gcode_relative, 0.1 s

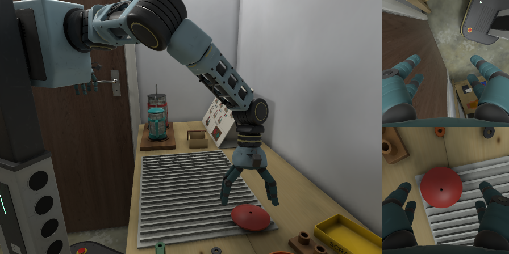R 62 -672 832, -23 -9 -97, -40 92 1, 109, tips 19 -63 131, 19 63 131, -19 63 131, -19 -62 132. L 383 202 999, 0 0 -100, -97 -26 0, 80, tips 19 48 131, 19 -48 131, -19 -48 131, -19 48 131. Base. Camera -480 -764 1201, 86 40 -32, 42 -91 -1

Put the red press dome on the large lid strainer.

T1 G91 G1 X-1.9 Y-2.2 Z-0.6 A0.0 B0.0 C0.0 S108.9
T2 G91 G1 X0.0 Y0.0 Z0.0 A0.0 B0.0 C0.0 S80.4
